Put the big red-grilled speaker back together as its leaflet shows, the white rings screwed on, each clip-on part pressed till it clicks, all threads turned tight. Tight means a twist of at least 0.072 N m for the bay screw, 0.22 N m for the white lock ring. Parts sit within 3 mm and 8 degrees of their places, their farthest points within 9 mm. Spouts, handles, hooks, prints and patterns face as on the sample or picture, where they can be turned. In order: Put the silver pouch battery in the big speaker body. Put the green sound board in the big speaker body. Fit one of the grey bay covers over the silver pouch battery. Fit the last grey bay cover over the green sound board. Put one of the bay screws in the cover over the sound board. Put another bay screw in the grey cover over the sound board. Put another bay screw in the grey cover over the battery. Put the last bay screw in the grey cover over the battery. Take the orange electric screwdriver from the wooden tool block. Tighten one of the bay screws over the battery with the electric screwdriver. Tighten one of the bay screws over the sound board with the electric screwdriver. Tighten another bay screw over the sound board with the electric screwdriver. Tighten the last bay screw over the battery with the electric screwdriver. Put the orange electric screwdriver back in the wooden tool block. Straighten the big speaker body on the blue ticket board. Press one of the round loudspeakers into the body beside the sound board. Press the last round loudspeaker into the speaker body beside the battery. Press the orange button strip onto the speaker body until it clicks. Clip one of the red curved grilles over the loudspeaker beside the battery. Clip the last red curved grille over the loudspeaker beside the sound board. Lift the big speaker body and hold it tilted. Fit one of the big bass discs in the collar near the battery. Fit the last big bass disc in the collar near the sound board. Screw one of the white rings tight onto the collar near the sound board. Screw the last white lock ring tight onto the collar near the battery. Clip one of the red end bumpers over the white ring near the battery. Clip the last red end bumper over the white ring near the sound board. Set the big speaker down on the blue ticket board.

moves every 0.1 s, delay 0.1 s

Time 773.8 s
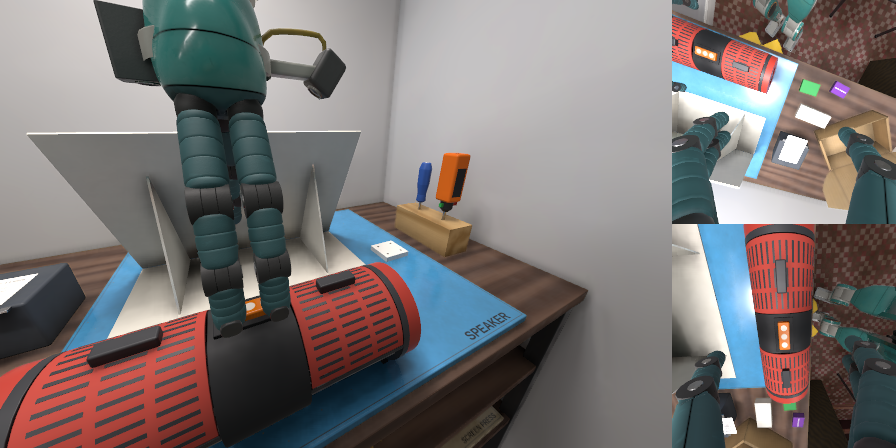C523 R482518293497600499544501410126t500425646i512574646m488574646e558467299 L431487277500600499426500432121t500570645i512432646m488432646e375442229 E491523

hold
hold
hold
hold
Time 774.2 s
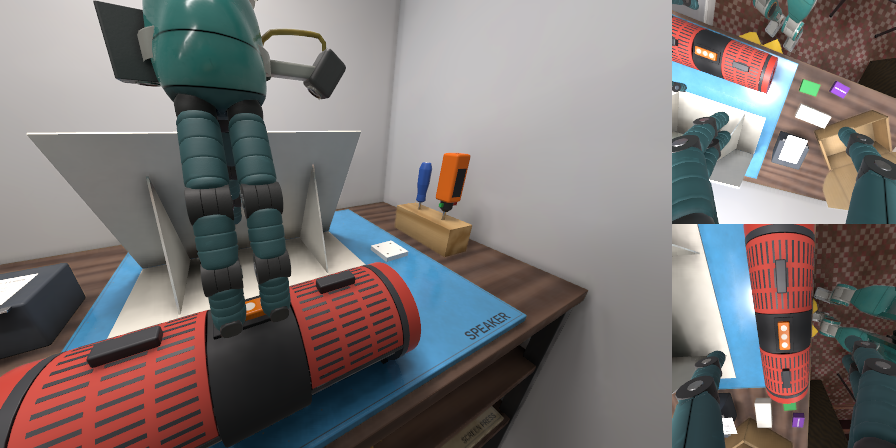C523 R482518293497600499544501410126t500425646i512574646m488574646e558467299 L431487277500600500426500432121t500570645i512432646m488432646e375442229 E491523

done
